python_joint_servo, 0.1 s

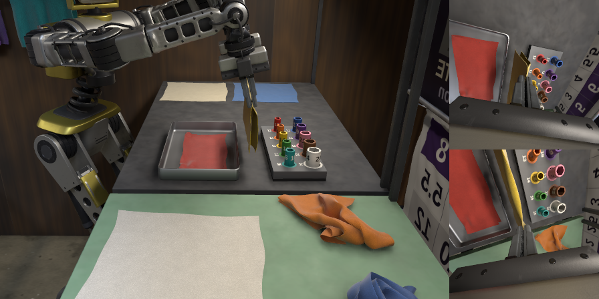R joints 97 19 -76 51 83 -93 -84, 626 -156 184, 21 9 -97, 88 41 23, 2. L joints 112 3 -104 61 -77 88 -9, 549 9 185, 21 10 -97, 88 41 23, 2. Torso joints 368. Base. Camera 966 -1072 507, -37 83 -42, 91 41 1
right.servo_j([1.686, 0.339, -1.334, 0.885, 1.451, -1.619, -1.464])
right.gripper.move(0.002)
left.servo_j([1.958, 0.045, -1.820, 1.064, -1.351, 1.533, -0.160])
left.gripper.move(0.002)
torso.move(0.368)
base.move(0.000, 0.000, 0.000)

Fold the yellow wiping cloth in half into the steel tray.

right.servo_j([1.651, 0.354, -1.336, 0.920, 1.438, -1.593, -1.448])
right.gripper.move(0.003)
left.servo_j([1.934, 0.056, -1.837, 1.109, -1.376, 1.496, -0.126])
left.gripper.move(0.003)
